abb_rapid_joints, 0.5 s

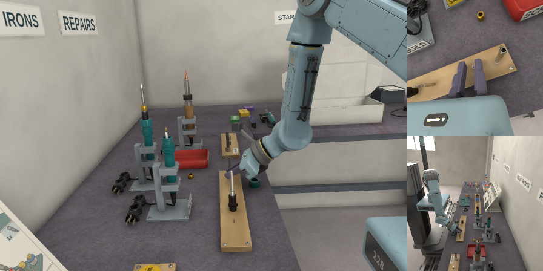R joints 70 56 5 117 108 56 -11, 394 -430 41, 80 -17 -57, -20 -98 1, 16. Torso joints 482. Base. Camera 411 347 404, 6 -95 -31, -100 -4 -7
MoveAbsJ [69.6,56.3,4.9,117.0,107.5,55.9,-11.3], vmax, fine, tool0;
g_MoveTo 16.0;
Set_torso [482.2];
Set_base [0.0,0.0,0.0];

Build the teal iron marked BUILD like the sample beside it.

MoveAbsJ [69.6,56.3,4.9,116.9,107.5,55.9,-11.3], vmax, fine, tool0;
g_MoveTo 0.0;
Set_base [0.0,-0.1,0.0];
